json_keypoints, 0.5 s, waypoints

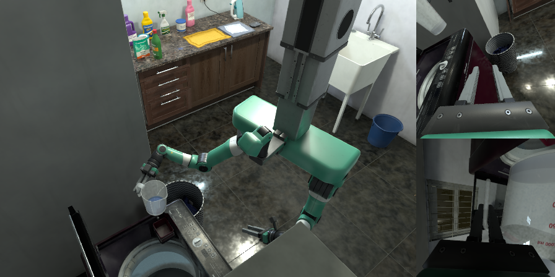R 483 -483 203, 92 29 -27, -30 95 -1, 9. L 201 6 78, 11 -86 -49, -92 9 -37, 32. Base. Camera 856 366 1406, -51 -50 -70, -70 72 0
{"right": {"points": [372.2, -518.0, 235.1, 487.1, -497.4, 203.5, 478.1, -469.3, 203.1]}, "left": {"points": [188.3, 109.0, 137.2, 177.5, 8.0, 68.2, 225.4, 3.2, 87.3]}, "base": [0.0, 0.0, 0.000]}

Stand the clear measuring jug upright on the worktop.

{"right": {"points": [373.1, -536.6, 243.5, 490.3, -548.5, 218.5, 488.9, -529.6, 211.3]}, "left": {"points": [188.5, 108.4, 137.3, 177.9, 7.4, 68.4, 225.7, 2.6, 87.6]}, "base": [-0.1, -0.1, 0.000]}
